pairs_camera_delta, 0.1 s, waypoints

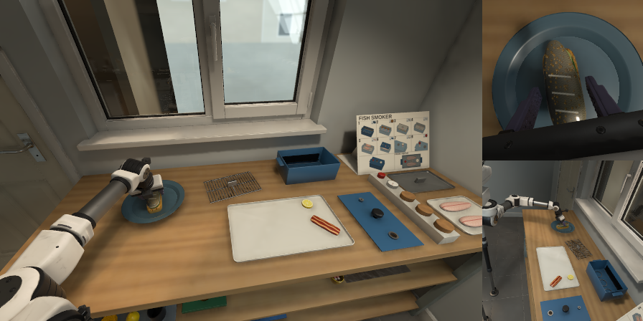R -367 139 779, -17 48 86, 93 -22 31, 64. Base. Camera 605, 0 -83 -56

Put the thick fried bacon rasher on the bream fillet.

position x=+2 y=-14 z=-10 rotation rx=+0.0 ry=+0.6 rz=+0.6 grip=-14 | base forward=+0 left=+0 turn_left=+0.0
